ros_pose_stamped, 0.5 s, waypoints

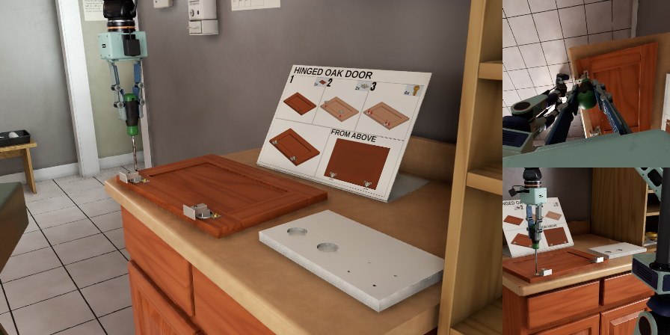R 276 509 189, 0 -3 -100, 87 49 -1, 31. Base. Camera 319 -657 378, 20 93 -29, 98 -22 -3
pose: {position: {x: 0.2759, y: 0.5088, z: 0.1889}, orientation: {x: 0.506, y: 0.863, z: -0.011, w: 0.008}}
gripper: {position: 0.0305}
base: {forward: 0.0000, left: 0.0000, turn_left: 0.000}

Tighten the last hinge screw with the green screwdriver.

pose: {position: {x: 0.2747, y: 0.5082, z: 0.1978}, orientation: {x: 0.215, y: 0.977, z: -0.010, w: 0.005}}
gripper: {position: 0.0225}
base: {forward: -0.0002, left: 0.0000, turn_left: 0.000}
